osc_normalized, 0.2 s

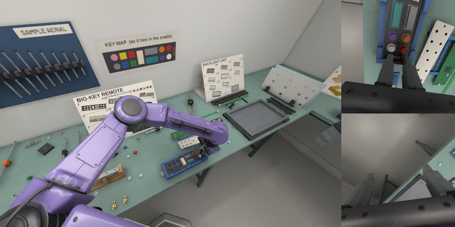R 461 -450 1164, 0 0 -100, 0 100 0, 94. L 486 -63 905, 14 11 -98, 76 63 18, 21. Base. Head 14 46. Camera 129 20 1518, 68 17 -72, 25 -97 0

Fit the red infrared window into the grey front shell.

[0.000, 0.000, 0.000, 0.000, 0.000, 0.000, -1.00, -0.001, 0.002, -0.019, 0.017, -0.004, 0.001, 0.66, 0.000, 0.000, 0.000, 0.000, 0.000]
